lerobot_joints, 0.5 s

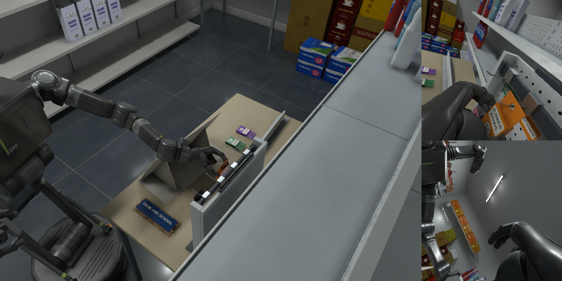R joints 44 70 -25 83 -8 83 76, 408 -315 494, 32 88 -35, -40 46 79, 63, tips 15 8 124, 24 86 125, 7 86 125, -10 40 66, -22 39 59. L joints 60 21 -53 60 -7 -59 140, 763 260 270, 85 -22 -47, -25 -97 -1, 45, tips 16 -15 125, 24 -75 126, 7 -75 125, -10 -43 55, -22 -42 51. Torso joints 375. Base. Camera 1049 -527 1279, -27 65 -71, 92 39 0
{"right_j1.pos": 44.0, "right_j2.pos": 69.7, "right_j3.pos": -25.2, "right_j4.pos": 83.4, "right_j5.pos": -7.9, "right_j6.pos": 83.5, "right_j7.pos": 76.3, "right_grip.pos": 65, "right_thumb_x.pos": 14.9, "right_thumb_y.pos": 7.9, "right_thumb_z.pos": 124.1, "right_index_x.pos": 23.6, "right_index_y.pos": 85.7, "right_index_z.pos": 125.3, "right_middle_x.pos": 6.7, "right_middle_y.pos": 85.5, "right_middle_z.pos": 125.0, "right_ring_x.pos": -9.9, "right_ring_y.pos": 40.0, "right_ring_z.pos": 66.1, "right_little_x.pos": -21.6, "right_little_y.pos": 39.3, "right_little_z.pos": 59.2, "left_j1.pos": 60.1, "left_j2.pos": 21.5, "left_j3.pos": -52.6, "left_j4.pos": 59.7, "left_j5.pos": -7.1, "left_j6.pos": -58.6, "left_j7.pos": 140.5, "left_grip.pos": 47, "left_thumb_x.pos": 15.5, "left_thumb_y.pos": -15.4, "left_thumb_z.pos": 124.5, "left_index_x.pos": 24.2, "left_index_y.pos": -75.3, "left_index_z.pos": 125.6, "left_middle_x.pos": 6.8, "left_middle_y.pos": -75.4, "left_middle_z.pos": 125.0, "left_ring_x.pos": -10.1, "left_ring_y.pos": -42.8, "left_ring_z.pos": 55.5, "left_little_x.pos": -22.0, "left_little_y.pos": -42.1, "left_little_z.pos": 50.6, "t1.pos": 375.3, "forward.pos": 0.0, "left.pos": 0.0, "turn_left.pos": 0.0}

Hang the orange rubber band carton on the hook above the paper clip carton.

{"right_j1.pos": 43.9, "right_j2.pos": 69.8, "right_j3.pos": -25.2, "right_j4.pos": 83.5, "right_j5.pos": -7.9, "right_j6.pos": 83.4, "right_j7.pos": 76.3, "right_grip.pos": 66, "right_thumb_x.pos": 14.5, "right_thumb_y.pos": 8.0, "right_thumb_z.pos": 124.0, "right_index_x.pos": 23.5, "right_index_y.pos": 85.3, "right_index_z.pos": 125.3, "right_middle_x.pos": 6.7, "right_middle_y.pos": 85.3, "right_middle_z.pos": 125.0, "right_ring_x.pos": -9.9, "right_ring_y.pos": 40.0, "right_ring_z.pos": 66.2, "right_little_x.pos": -21.0, "right_little_y.pos": 39.6, "right_little_z.pos": 58.4, "left_j1.pos": 61.0, "left_j2.pos": 19.8, "left_j3.pos": -52.6, "left_j4.pos": 56.0, "left_j5.pos": -7.7, "left_j6.pos": -56.9, "left_j7.pos": 140.7, "left_grip.pos": 32, "left_thumb_x.pos": 15.5, "left_thumb_y.pos": -17.9, "left_thumb_z.pos": 124.0, "left_index_x.pos": 23.7, "left_index_y.pos": -72.8, "left_index_z.pos": 125.1, "left_middle_x.pos": 6.8, "left_middle_y.pos": -74.0, "left_middle_z.pos": 124.5, "left_ring_x.pos": -10.5, "left_ring_y.pos": -42.3, "left_ring_z.pos": 55.8, "left_little_x.pos": -21.4, "left_little_y.pos": -41.7, "left_little_z.pos": 51.1, "t1.pos": 375.3, "forward.pos": 0.0, "left.pos": -0.2, "turn_left.pos": 0.0}
